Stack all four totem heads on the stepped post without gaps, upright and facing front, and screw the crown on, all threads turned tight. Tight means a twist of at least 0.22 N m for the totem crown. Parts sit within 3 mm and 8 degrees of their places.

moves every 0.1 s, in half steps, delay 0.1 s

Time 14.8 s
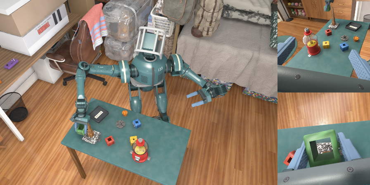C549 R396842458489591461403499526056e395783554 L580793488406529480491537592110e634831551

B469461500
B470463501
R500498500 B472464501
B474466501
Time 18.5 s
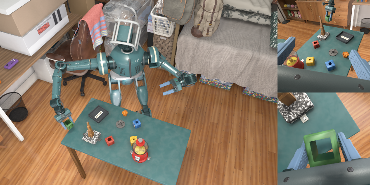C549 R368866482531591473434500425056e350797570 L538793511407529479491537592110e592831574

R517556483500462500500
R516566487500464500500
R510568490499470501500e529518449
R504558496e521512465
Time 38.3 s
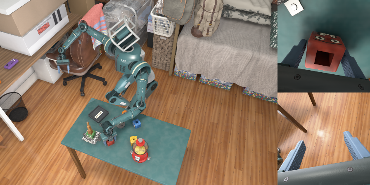C549 R318885646504574433400500493078e371801710 L445887461500600500588500548068e500842512

L500500500
hold
hold
hold
L500484500
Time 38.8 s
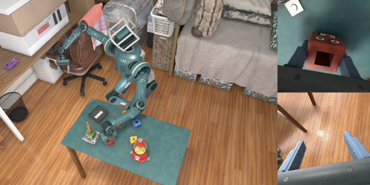C549 R318885646504574433400500493078e371801710 L445887462500600500588500548055e500842512

L500466500500502500500
L500450500499512501500
L500444500500522500500
L500450500500530500500
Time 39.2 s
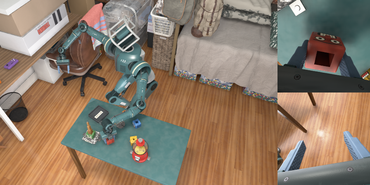C549 R318885646504574433400500493078e371801710 L445880462499600499590501543055e499840511

L497462500500536500500
L499474501500540500500
L499480501501540499500
L499484501501540499500
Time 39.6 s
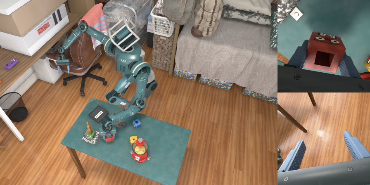C549 R318885646504574433400500493078e371801710 L445873462499600500598501519055e498836511

L497488500500540500500
L497490500500542500500
L499492501500542500500
L499492501500540500500
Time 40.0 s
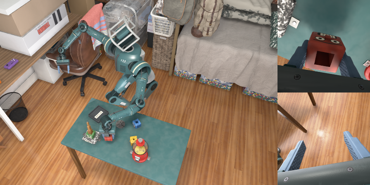C549 R318885646504574433400500493078e371801710 L444870462500600500599500489055e497835511

L499494501500540500500
L499494501500540500500
L497496503500540500500
L499496501500540500500
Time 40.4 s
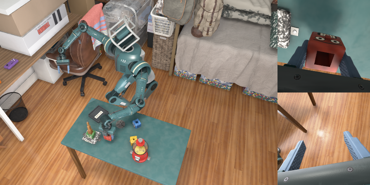C549 R318885646504574433400500493078e371801710 L444869462499600500592501461055e497834511

L499498501500540500500
L499498501500540500500e500490497
L499498501499540499500
L499498501500540500500
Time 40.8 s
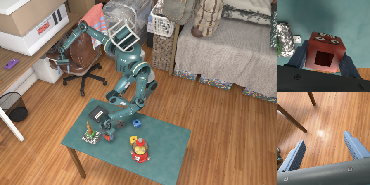C549 R319885646504574433400500493078e371801710 L444869462499600500577500436055e498833511

L497500503500540500500
L499500501500540500500
L499498501500540500500
L499498501500540500500
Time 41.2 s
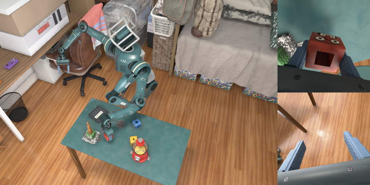C549 R318885646504574433400500493078e371801710 L443869463499600500555500417055e498833511

L497500503501540499500
L497500503501540499500
L499500501500540500500
L499500501500540500500
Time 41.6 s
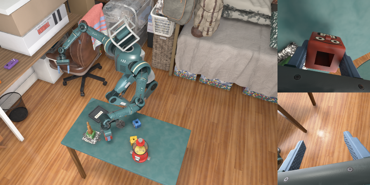C549 R318885646504574433400500493078e371801710 L443868463500600501529501404055e497832511

L500502503500540500500
L497500503500540500500
L499500501500540500500
L499500501500540500500
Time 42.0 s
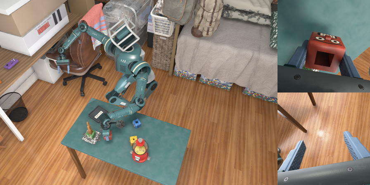C549 R318885646504574433400500493078e371801710 L442869464499600500500500400055e498833511

L500502503499540499500
L500502503499540499500
L499504501500540500500
L499504501500540500500
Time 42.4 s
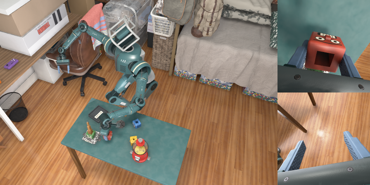C549 R318885646504574433400500493078e371801710 L442869464500600500472500404055e498833511

L500504503501540499500e501492499
L500502503501540499500
L500502500500540500500
L499502501500540500500
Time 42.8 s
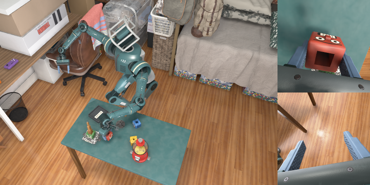C549 R318885646504574433400500493078e371801710 L442870465500600500445501416055e498832511

L499504501500540500500
L500504503500540500500
L501506501500540500500
L501506501500540500500
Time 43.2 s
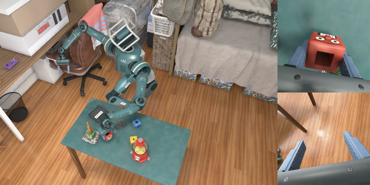C549 R318885646504574433400500493078e371801710 L442871465500600500424500435055e499832511

L499506501500540500500
L500506500500540500500
L500506500500540500500
L500508500500540500500
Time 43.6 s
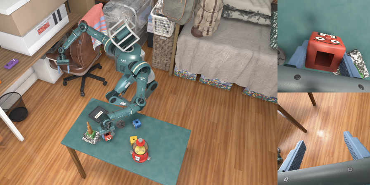C549 R318885646504574433400500493078e371801710 L442872465500600500408500460055e499833511

L499508501500540500500
L501510501501540499500
L501510501501540499500
L501512501500540500500
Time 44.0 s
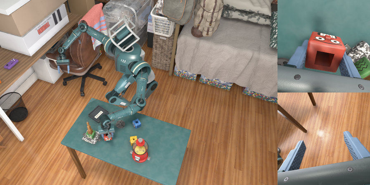C549 R318885646504574433400500493078e371801710 L442874465500600500401500488055e499833511

L500514500500540500500
L500518500500540500500
L500522500500540500500
L500526500500538500500
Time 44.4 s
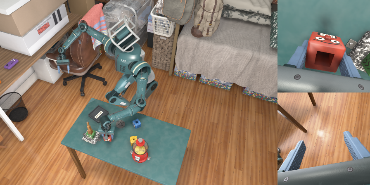C549 R318885646504574433400500493078e371801710 L442877465500600500402500517055e500834511

L501530501500534500500
L500534500500520500500
L500538500500508500500e503506500
L500532500
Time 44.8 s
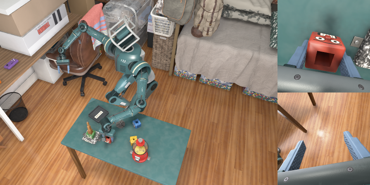C549 R318885646504574433400500493078e371801710 L442884465500600500407500536055e501837511

L500522500
L500512500
hold
hold
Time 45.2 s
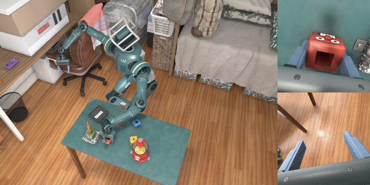C549 R319885646504574433400500493078e371801710 L442887465500600500407500536055e501837511

L500508500499500499510
hold
hold
hold
L500498500497500500500
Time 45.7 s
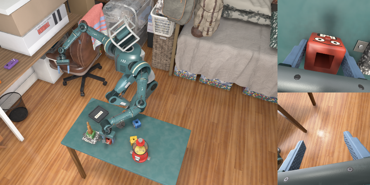C549 R318885646504574433400500493078e371801710 L442888465500600500407500537065e501838511

L501498499491500503500
L500498497484500507500
L499496496474500511500
L497496497469500514500
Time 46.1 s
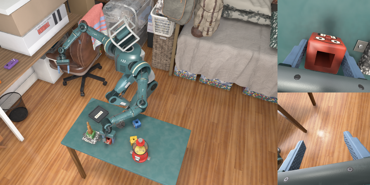C549 R318885646504574433400500493078e371801710 L442888465498600494407501537065e504838511

L497496497465500515500
L497494497465500515500
L499496496465500515500
L499496496465500515500
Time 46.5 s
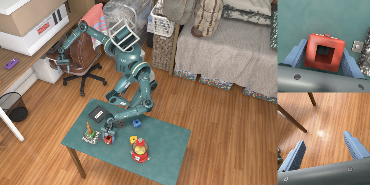C549 R318885646504574433400500493078e371801710 L442887464489595470407501536065e516838512

L499498496465500515500
L499496499465500515500
L499496499466500514500
L499496499470500513500
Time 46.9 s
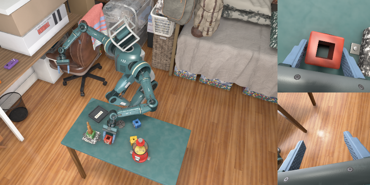C549 R318885646504574433400500493078e371801710 L442886463480582447407500536065e524838513

L499498499480502508500
L500500500489502506500
L500500500
hold
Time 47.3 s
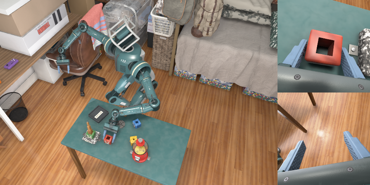C549 R318885646504574433400500493078e371801710 L441886463474571435407500537065e528839515

hold
L500500500500498500479
hold
L500500500500500500500
